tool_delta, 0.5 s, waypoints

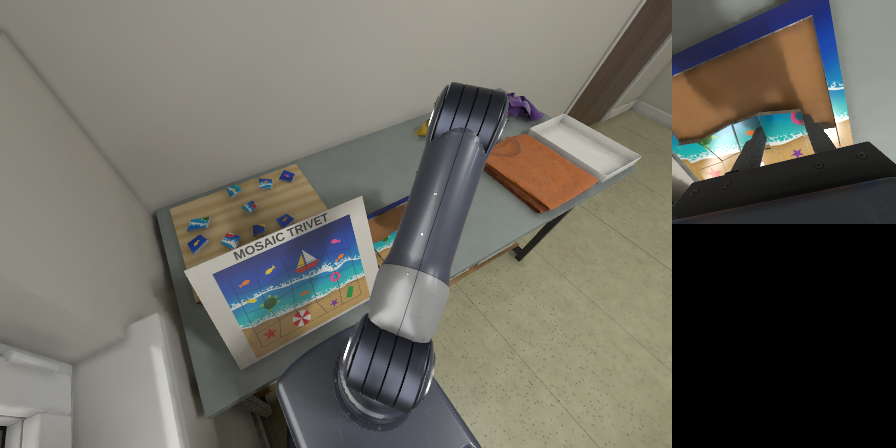R 267 749 568, 0 100 0, 89 0 45, 55. Base. Head -29 53. Camera 1590, 0 80 60, 100 0 0

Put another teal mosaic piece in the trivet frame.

R496497504500500500494 B500500500
